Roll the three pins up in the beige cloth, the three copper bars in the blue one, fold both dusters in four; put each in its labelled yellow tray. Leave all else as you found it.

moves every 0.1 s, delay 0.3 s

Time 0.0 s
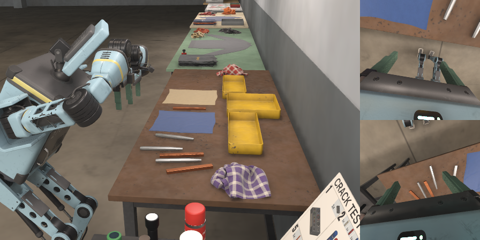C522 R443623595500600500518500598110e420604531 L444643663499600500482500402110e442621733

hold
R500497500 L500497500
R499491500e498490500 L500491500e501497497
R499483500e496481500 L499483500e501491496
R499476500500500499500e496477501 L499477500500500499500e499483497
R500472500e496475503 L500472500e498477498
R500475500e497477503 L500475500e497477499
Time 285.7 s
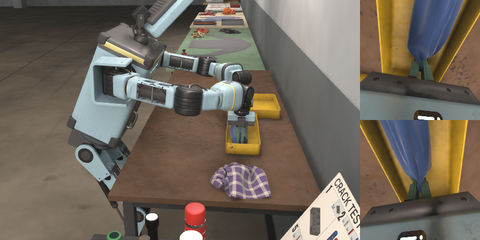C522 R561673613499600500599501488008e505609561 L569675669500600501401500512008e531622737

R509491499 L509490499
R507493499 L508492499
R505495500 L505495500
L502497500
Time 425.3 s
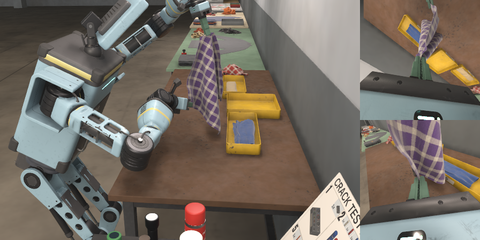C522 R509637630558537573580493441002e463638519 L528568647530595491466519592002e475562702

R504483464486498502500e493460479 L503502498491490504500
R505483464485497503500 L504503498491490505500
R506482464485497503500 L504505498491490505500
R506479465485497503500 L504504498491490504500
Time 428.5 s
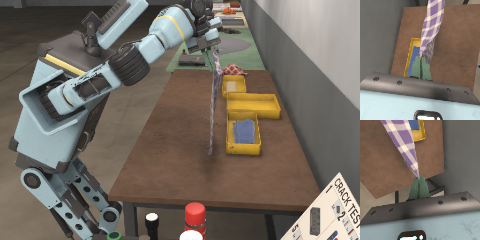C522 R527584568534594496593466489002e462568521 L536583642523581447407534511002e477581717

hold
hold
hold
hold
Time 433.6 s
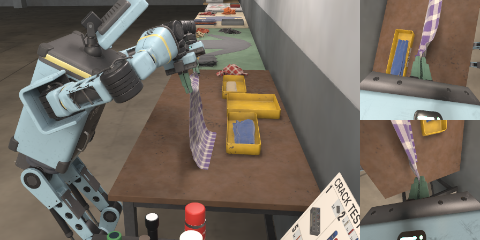C522 R505604569529595496595470489002e457576506 L515610646520583447405529511002e466594735

R480511503 L481512502500500503500
R486508502500500502500 L487508502
R493505501 L493504501
R498502500
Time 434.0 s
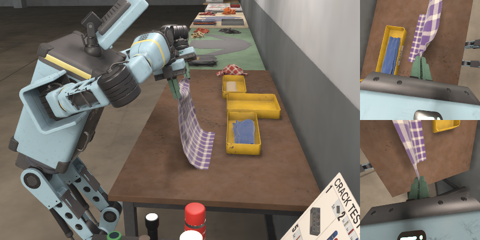C522 R495610570525597497596475489002e456578503 L505615647516584448404526511002e462596740

hold
hold
hold
hold
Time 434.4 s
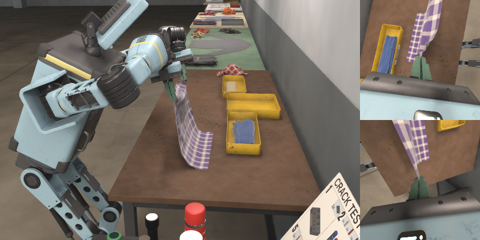C522 R492612571524597496596476489002e456579502 L502617648515584448404525511002e460597742

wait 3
R499501500 L499501500
R495504501501500501500e497498497 L495504501500500501500
R489509501501500502500e497501496 L490509502500500502500
R483515501501499503500e498506495 L484515502500500503500
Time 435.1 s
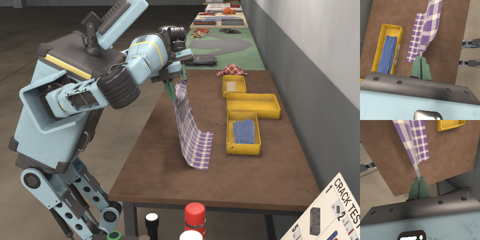C522 R492612571524597496596476489002e456579502 L502617648515584448404525511002e460597742

R478520502501499504500 L479519503501500504500
R475520503501500504500 L477520504501501505500
R475522503500500504500 L477522504501501505500
R476522503500500504500 L477522503500500505500
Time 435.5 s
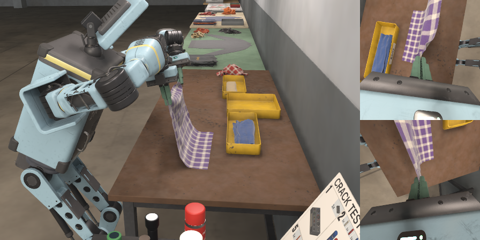C522 R487617571521598498597479489002e455580501 L497622648513584448403522511002e458598743

R476522502501500505500 L478522503501500505500
R477523502501500506500 L478522503501500505500
R478523502501500505500 L479522503501500505500
R478524502501500505500e500509497 L480524504501500505500
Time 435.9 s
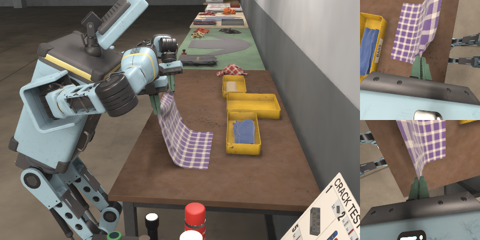C522 R476626573515599498598485489002e455584499 L487631650506586449402514512002e453601747

R479524502501500506500 L481523503500500505500
R483520502501500505500 L485519502500500505500
R489514501500500503500 L489514502501500504500e496500502
R494507501500500502500 L494507501
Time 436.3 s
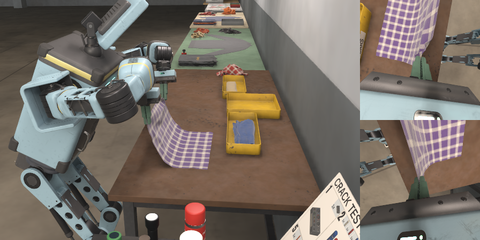C522 R467637573508600500599492488002e455589497 L478641651500586450401507512002e449604750

hold
hold
hold
hold
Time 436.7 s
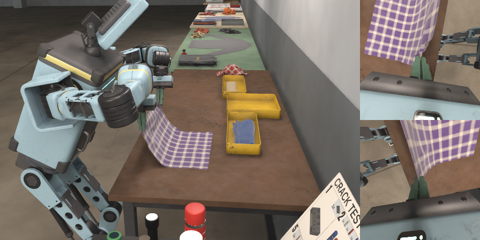C522 R462642574503600500599497488002e456592497 L474646652497587450401503512002e447605751

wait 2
R506500499500500501500 L505500499
R513500498500500502500 L511500498501500502500
R521501497500500504500 L518499497502500503500
R526502496501500505500 L522499496502500503500
R528502496501500505500 L524500496502500503500
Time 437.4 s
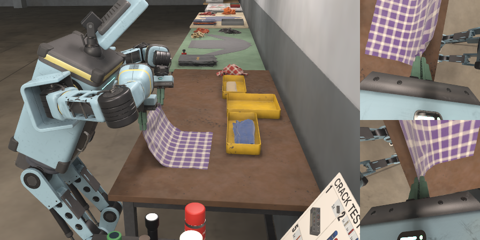C522 R464642574502600500599498488002e456592497 L475646652496587450401503512002e447605751

R527503496500500505500 L525502496502500503500
R526505496500500505500e505504505 L525503496502500503500
R527506496501500505500e506504507 L525505497502500504500
R527507497501500506500e507504508 L525507497503500504500
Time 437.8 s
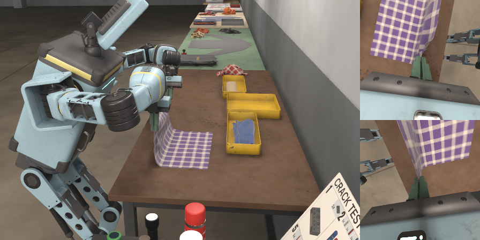C522 R475642572495600501599505488002e457595498 L485646650492588453401497512002e455606746

R525510497500500506500 L524508497503500503500
R525511497501500506500 L524509497503500503500
R524513497501500506500 L523512498503500503500
R524515497501500506500 L522513497503500503500
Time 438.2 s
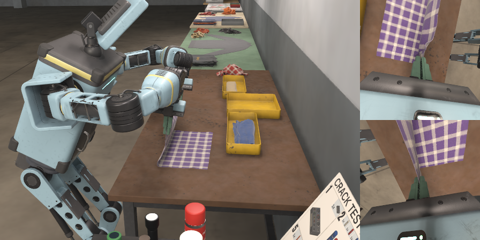C522 R485645571487599502598513488002e459597501 L494648649487589456401492512002e463607740

R523516497500500506500 L521514497503500503500e514502485
R521518497500500505500 L520516498503500503500e513502485
R520519498501500505500 L519516498503500503500e512504485
R519520498501500506500 L518518498503500503500e512506484
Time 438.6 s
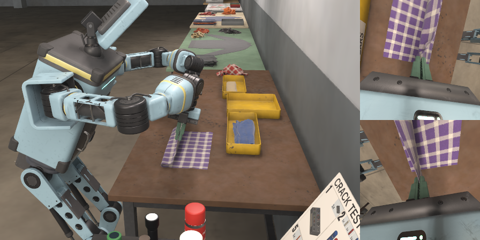C522 R497651569476597503596524489002e463601506 L505653647482590460402486512002e469608734

R517522498501500506500 L517520498503501503500e512507483
R516522498500500505500 L516520498503501503500e511507483
R516521498500500505500 L515519498503500503500e510505484
R513518498501500505500 L512516499503500503500e508506486
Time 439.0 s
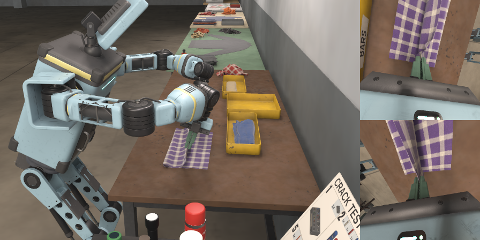C522 R506659568467594504594533489002e467606512 L513661647477591464403480512002e475610727

R509514498 L508511499502500502500e506506489
R504506499500500501500 L504506499e503501495
Le501500499
hold
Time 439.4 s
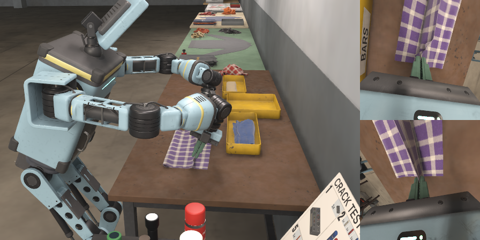C522 R512668568460592505591540489002e471611520 L519668646473591468404475512002e480613720

hold
hold
hold
R501501500
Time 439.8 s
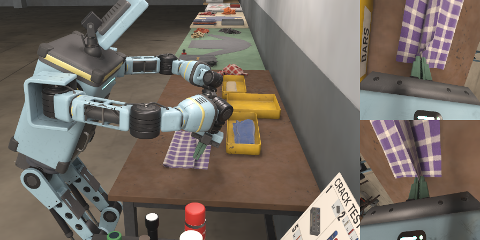C522 R512669568460591505591540489002e471612521 L520669646473591469404475511002e480614718

R502503500500500501500
R504505500
R507507500500500502500
R508509499500500503500
R509510499
R509510499500500502500
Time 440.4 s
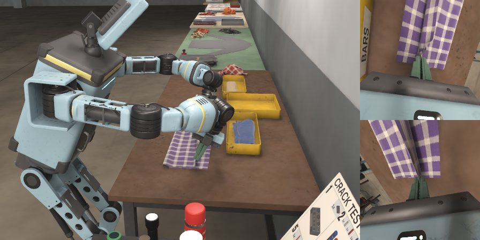C522 R513670568459591505590541489002e472613522 L520669646473591469404475511002e480614718

R506508499
R504507499
hold
R501501500
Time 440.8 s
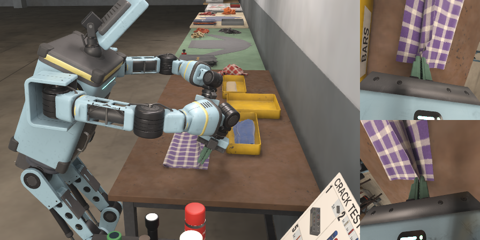C522 R517674567456589505589545489002e474615529 L520669646473591469404475511002e480614718

hold
hold
hold
R500500500500500501514
R500500500500500501513
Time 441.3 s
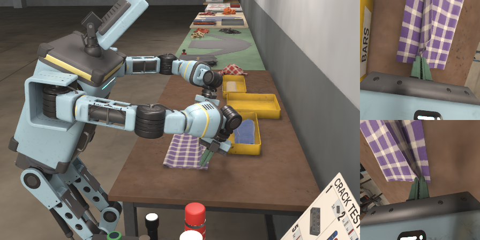C522 R518676567455589505589545489002e474616531 L520669646473591468404475511002e480614718

hold
hold
hold
hold
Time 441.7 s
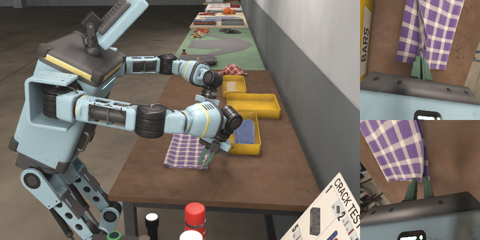C522 R518676567455589505588546489015e474616531 L520669646473591469404475511002e480614718

hold
R508498499500500498503
R516495499499500496507
R520490501497504493500
R520486504496508491503
R517484508495511491500
R513486512494514492500
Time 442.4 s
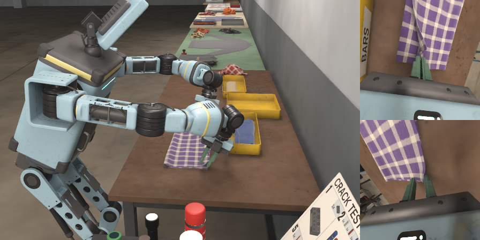C522 R521675567457590505590543489022e475615534 L520669646473591469404475511002e480613718

R508490513494515495500
R505493512495516496500
R503496512496517497500
R503496512496517497500
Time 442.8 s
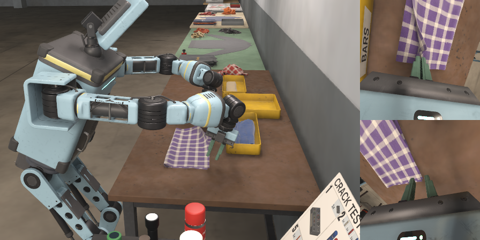C522 R529669570469595504591530472025e476611536 L520669646473591469404475511002e480613718

R503495514496516497500
R502495515495516497500
R502497516495517498500
R502498516496517498500
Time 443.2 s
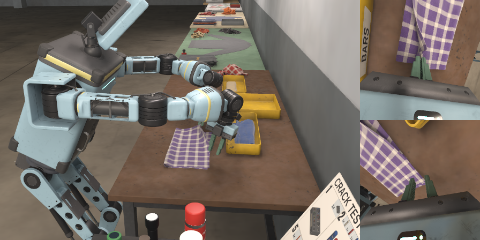C522 R530666575475597504582523448025e476609537 L520669646473591469404475511002e480614718

R502498515496516497500
R501497515496516497500
R501498516496517498500
R501499516497517499500
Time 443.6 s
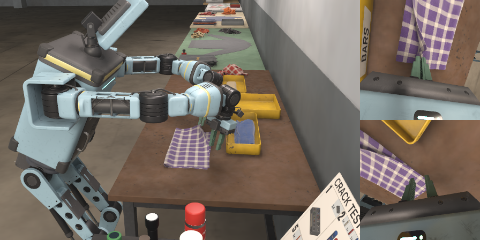C522 R531665582480598503567516428025e477607541 L520669646473591469404475511002e480614718

R500499516497517499500
R500499516497517499500
R500500517497517500500
R500501517497517500500
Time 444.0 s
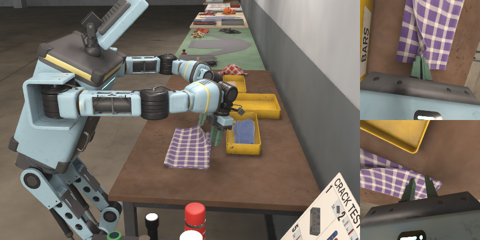C522 R532664589483599502548510413025e477606545 L520669646473591469404475511002e480614718

R499501517497517499500
R499501517497517499500
R499501517498517499500
R500501516498517500500
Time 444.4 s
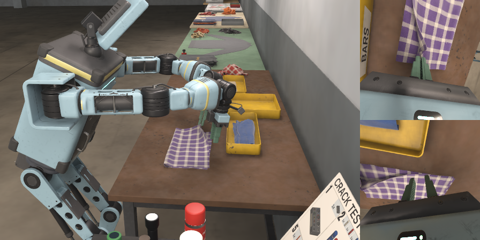C522 R532664596484599502523505403025e477606551 L520669646473591469404475511002e480614718

R500501514498514500500
R500500510498510500500
R500500504
R500500501
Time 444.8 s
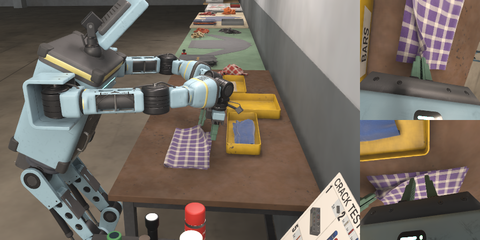C522 R531664603486599502498501400025e477606557 L520669646473591469404475511002e480614718

hold
hold
R499504501500500498500 L498497499499500499500
R498508501500500497500 L495493497497500498500
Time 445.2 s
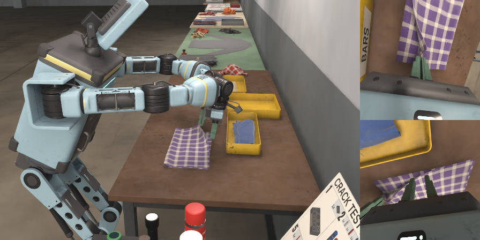C522 R531664606486599501489500401025e477606560 L520669646473591469404475511002e480614718

R497512501500500496500 L492489495495499497500
R497515502499500494500e500501488 L490487494494499497500
R497517502499500493500e500501487 L490486494493499497500
R498517502500500494500 L490486494493499497500
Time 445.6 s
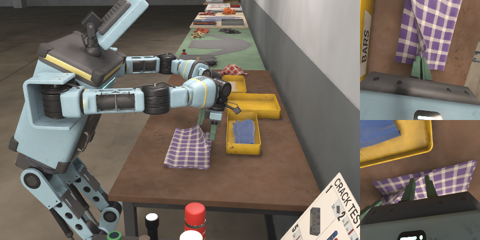C522 R531666606489599501489500401025e477607558 L518668645475591466403478512002e480613720

R497514501500500496500 L491489495495499497500
R498509501500500496500 L494491496496499497500
R499505500 L497496498
hold
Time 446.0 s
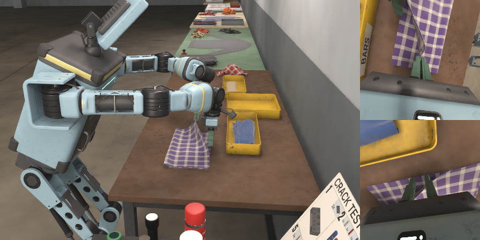C522 R529674607498600500489500401025e477608553 L514662642480588457402484512002e476613725

R501500500 L500500500
hold
R500500501
R499504500
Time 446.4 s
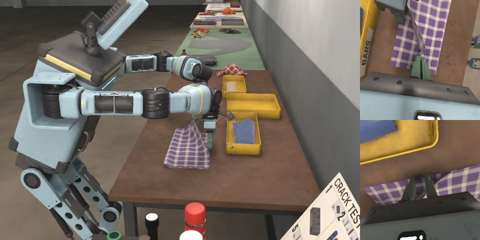C522 R529676607501600500489500401025e477609551 L513660641482587455402486512002e474612727

R499508499499501501500
R499506499
hold
hold
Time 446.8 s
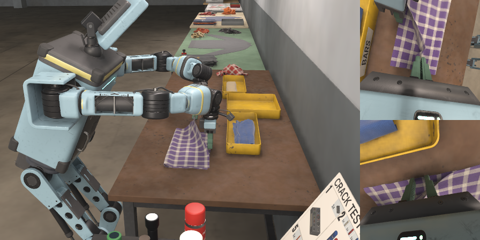C522 R529677607500600500488500401025e477609551 L513660641482587455402486512002e474612727

R500500500
hold
R500502500
R500503500
R500504500
R500504500
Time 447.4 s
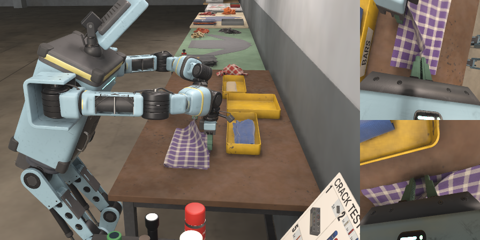C522 R529678607500600499488499401025e477610552 L513660641482587455402486512002e474612727

R500505500
hold
hold
R500504500500500500500
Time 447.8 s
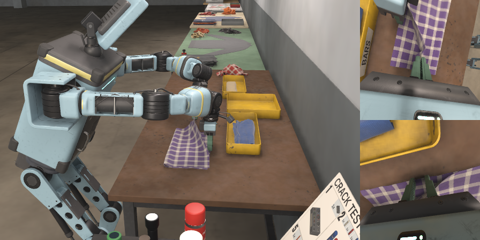C522 R529678607500600500488500401025e477611552 L513660641482587455402486512002e474612727

hold
hold
hold
R500503500
hold
hold
R500503500500500500496
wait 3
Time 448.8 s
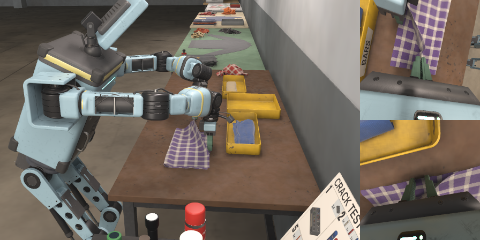C522 R529678607500600500488500401025e477611552 L513660641482587455402486512002e474612727

R500503500500500500496
hold
hold
hold
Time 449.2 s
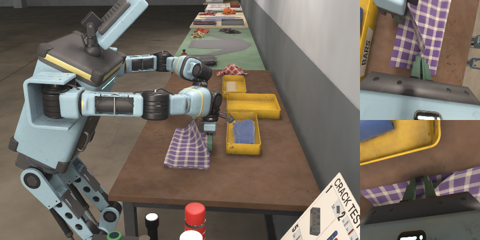C522 R529678607500600500488500401021e477611552 L513660641482587455402486512002e474612727

R500503500500500500495
hold
hold
hold
R499503499500500500495
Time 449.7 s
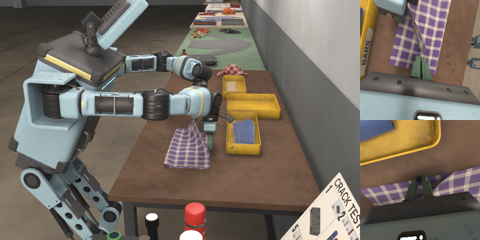C522 R529678607500600500488500401014e477611552 L513660641482587455402486512002e474612727

hold
hold
R500503500
R500503500500500501495
hold
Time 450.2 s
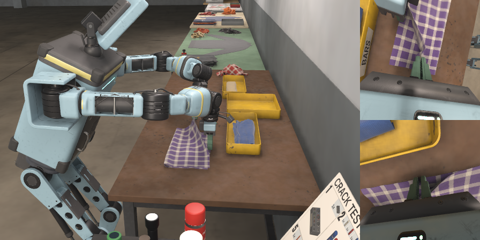C522 R529678607501600500488500401008e477610552 L513660641482587455402486512002e474612727

hold
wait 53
R499498499
R499496499
hold
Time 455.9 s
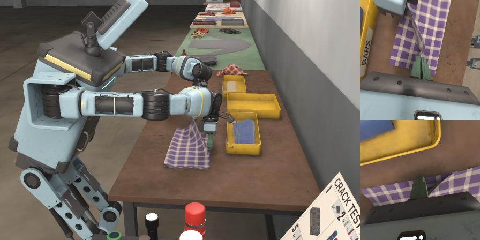C522 R529678607500600500488500401000e477611552 L513660641482587455402486512002e474612727

hold
hold
hold
R500500500499500500540
